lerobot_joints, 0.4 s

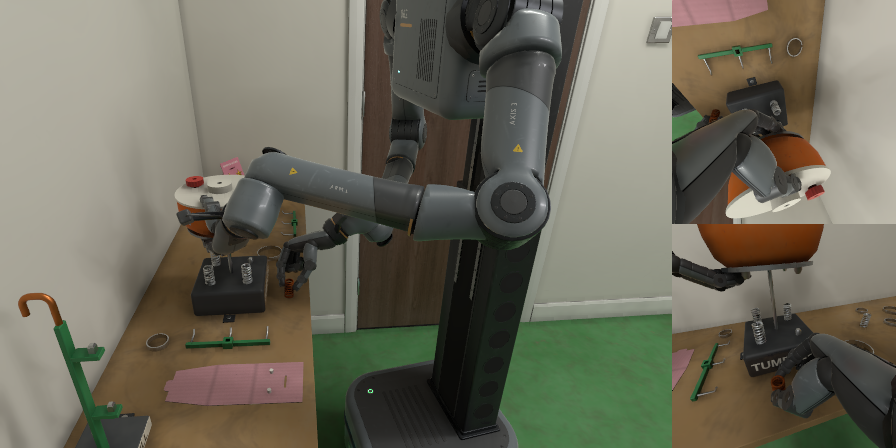R joints -12 10 -57 84 -62 -52 141, 405 38 40, 42 48 -77, 75 -66 0, 7, tips 17 29 123, 25 60 125, 6 45 64, -14 42 57. L joints 12 38 -26 106 82 -54 131, 556 61 229, 31 -94 10, 2 11 99, 69, tips 17 -15 123, 28 -100 124, 6 -101 124, -18 -102 121. Torso joints 802. Base. Camera 505 837 579, -22 -87 -44, -97 25 0
{"right_j1.pos": -11.7, "right_j2.pos": 9.5, "right_j3.pos": -56.8, "right_j4.pos": 83.6, "right_j5.pos": -61.7, "right_j6.pos": -51.5, "right_j7.pos": 141.3, "right_grip.pos": 7, "right_thumb_x.pos": 17.3, "right_thumb_y.pos": 29.2, "right_thumb_z.pos": 123.2, "right_index_x.pos": 24.7, "right_index_y.pos": 60.2, "right_index_z.pos": 124.8, "right_middle_x.pos": 5.6, "right_middle_y.pos": 44.9, "right_middle_z.pos": 63.7, "right_ring_x.pos": -13.5, "right_ring_y.pos": 42.3, "right_ring_z.pos": 56.9, "left_j1.pos": 11.5, "left_j2.pos": 37.7, "left_j3.pos": -25.7, "left_j4.pos": 105.5, "left_j5.pos": 82.1, "left_j6.pos": -54.2, "left_j7.pos": 131.0, "left_grip.pos": 72, "left_thumb_x.pos": 16.8, "left_thumb_y.pos": -14.8, "left_thumb_z.pos": 123.4, "left_index_x.pos": 28.4, "left_index_y.pos": -99.6, "left_index_z.pos": 124.3, "left_middle_x.pos": 5.6, "left_middle_y.pos": -101.1, "left_middle_z.pos": 124.4, "left_ring_x.pos": -17.6, "left_ring_y.pos": -102.1, "left_ring_z.pos": 120.8, "t1.pos": 802.0, "forward.pos": 0.0, "left.pos": 0.0, "turn_left.pos": 0.0}

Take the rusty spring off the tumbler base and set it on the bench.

{"right_j1.pos": -11.4, "right_j2.pos": 9.3, "right_j3.pos": -56.7, "right_j4.pos": 82.4, "right_j5.pos": -61.7, "right_j6.pos": -51.1, "right_j7.pos": 141.9, "right_grip.pos": 0, "right_thumb_x.pos": 18.3, "right_thumb_y.pos": 40.2, "right_thumb_z.pos": 121.2, "right_index_x.pos": 23.8, "right_index_y.pos": 50.2, "right_index_z.pos": 121.7, "right_middle_x.pos": 5.6, "right_middle_y.pos": 45.0, "right_middle_z.pos": 63.7, "right_ring_x.pos": -13.4, "right_ring_y.pos": 42.4, "right_ring_z.pos": 56.8, "left_j1.pos": 11.4, "left_j2.pos": 37.6, "left_j3.pos": -25.4, "left_j4.pos": 105.5, "left_j5.pos": 82.7, "left_j6.pos": -54.2, "left_j7.pos": 130.8, "left_grip.pos": 56, "left_thumb_x.pos": 22.7, "left_thumb_y.pos": -56.7, "left_thumb_z.pos": 109.5, "left_index_x.pos": 26.5, "left_index_y.pos": -70.9, "left_index_z.pos": 126.3, "left_middle_x.pos": 4.6, "left_middle_y.pos": -84.1, "left_middle_z.pos": 124.4, "left_ring_x.pos": -17.6, "left_ring_y.pos": -93.1, "left_ring_z.pos": 122.7, "t1.pos": 802.2, "forward.pos": 0.0, "left.pos": 0.0, "turn_left.pos": 0.0}
